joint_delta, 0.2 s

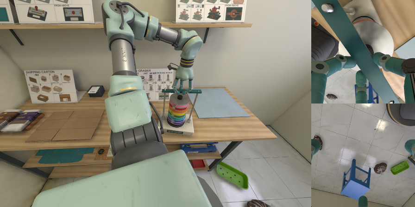R joints -46 85 76 115 -155 165 62, 282 -517 321, 0 0 -100, 42 91 0, 140, tips 0 -79 146, 67 39 146, -68 39 147. L joints 6 123 -16 111 -86 85 49, 322 511 313, 0 2 -100, 44 90 2, 26, tips 0 26 147, 14 -12 144, -14 -12 143. Torso joints 403. Base. Head 74 41. Camera 47 81 646, 21 73 -66, 96 -28 0

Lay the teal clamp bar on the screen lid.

R500499501500499500499499t500500501i500500500m500500500 L508508500518488489523485t500491497i499505499m502506498 B500500500 E499500
